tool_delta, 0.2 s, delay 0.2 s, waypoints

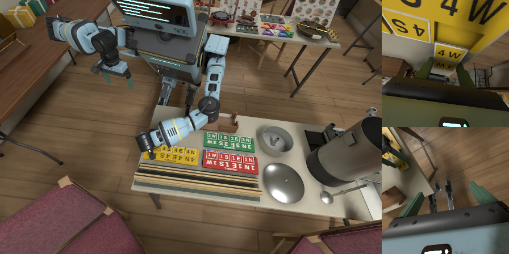R -304 590 637, 0 100 0, -95 0 30, 110. L -132 805 484, 8 78 63, -99 0 12, 56. Base. Camera 833, 5 83 56, 100 -6 0

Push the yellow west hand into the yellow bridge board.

R500500500 L534499478500496500492 B500500500
